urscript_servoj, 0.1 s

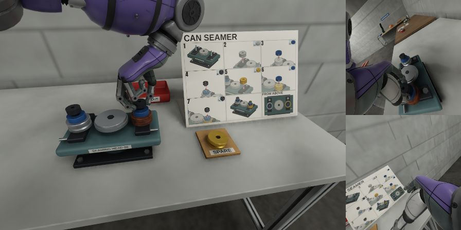R joints 52 69 23 121 -94 73 -105, 496 -299 228, 33 76 -56, 91 -42 -4, 96, tips 15 -12 123, 21 106 124, 4 106 125, -13 107 122. L joints 161 22 -127 80 123 -115 172, 507 202 136, -1 0 -100, 65 -76 0, 24, tips 15 -27 124, 24 -66 125, 6 -66 125, -10 -42 56. Torso joints 295. Base. Camera 204 25 342, 78 23 -59, 28 -96 0
servoj([0.9053, 1.2045, 0.4059, 2.1037, -1.6374, 1.2823, -1.8408]) # right
rq_move(0) # right
set_thumb([0.015, -0.012, 0.123]) # right
set_index([0.021, 0.106, 0.124]) # right
set_middle([0.004, 0.106, 0.125]) # right
set_ring([-0.013, 0.107, 0.122]) # right
servoj([2.8145, 0.3870, -2.2248, 1.4001, 2.1498, -2.0010, 3.0095]) # left
rq_move(191) # left
set_thumb([0.015, -0.027, 0.124]) # left
set_index([0.024, -0.066, 0.125]) # left
set_middle([0.006, -0.066, 0.125]) # left
set_ring([-0.010, -0.042, 0.056]) # left
set_torso([0.295])
set_base([0.000, 0.000, 0.0000])

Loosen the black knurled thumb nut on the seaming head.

servoj([0.9039, 1.2032, 0.4083, 2.1045, -1.6374, 1.2835, -1.8410]) # right
servoj([2.8282, 0.3988, -2.2073, 1.4610, 2.0871, -1.9890, 2.9291]) # left
rq_move(231) # left
set_thumb([0.016, -0.034, 0.123]) # left
set_index([0.023, -0.063, 0.125]) # left
set_middle([0.006, -0.063, 0.125]) # left
set_ring([-0.010, -0.043, 0.056]) # left
set_base([0.000, 0.000, -0.0002])
